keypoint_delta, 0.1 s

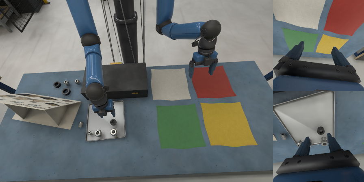R -187 675 202, 1 99 -14, 100 0 8, 58. L 323 560 388, 14 94 -31, 99 -12 10, 94. Base. Camera 788, -3 89 46, 100 4 0

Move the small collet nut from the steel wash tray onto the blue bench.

R509535481501502509501501509 L500500500 B500500500
